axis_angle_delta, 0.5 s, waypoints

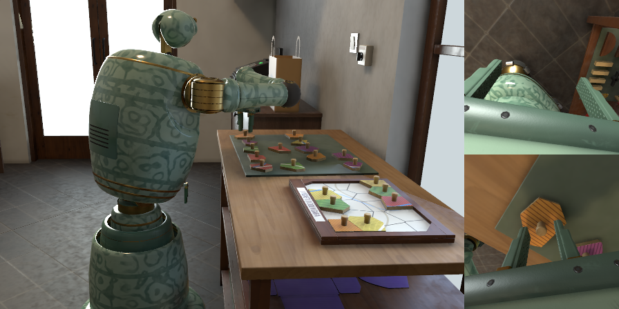R 515 -32 847, 0 0 -100, 20 -98 0, 36. L 348 255 491, -1 0 -100, 65 -76 0, 110. Base. Camera -758 -1239 1243, 68 68 -28, 71 -70 2

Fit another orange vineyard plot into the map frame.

right position: 0.0 0.1 -1.2; rotation: 0.74 -0.58 0.35 0.1; gripper: 0.0
left position: 0.0 0.0 0.0
base: 0.0 0.0 0.0
